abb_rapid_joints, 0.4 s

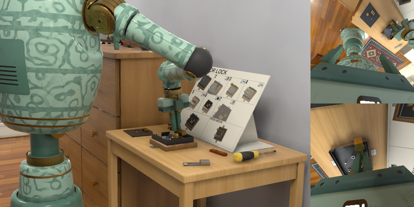R joints 29 63 -54 119 76 -96 22, 357 -323 858, 11 -7 -99, 84 -52 13, 7. L joints 81 10 -61 111 146 -140 144, 331 -19 1143, -12 -16 -98, -16 -97 18, 110. Torso joints 389. Base. Camera -1076 -1072 1237, 85 50 -18, 51 -86 1
T_ROB_R: MoveAbsJ [29.2,62.7,-54.1,118.9,76.3,-95.6,21.8], vmax, fine, tool0;
T_ROB_R: g_MoveTo 7.5;
T_ROB_L: MoveAbsJ [81.1,9.7,-61.2,111.1,146.0,-140.2,143.6], vmax, fine, tool0;
T_ROB_L: g_MoveTo 110.0;
Set_torso [388.6];
Set_base [0.0,0.0,0.0];

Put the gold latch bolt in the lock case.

T_ROB_R: MoveAbsJ [28.8,62.5,-54.1,118.4,75.7,-95.0,21.3], vmax, fine, tool0;
T_ROB_R: g_MoveTo 0.0;
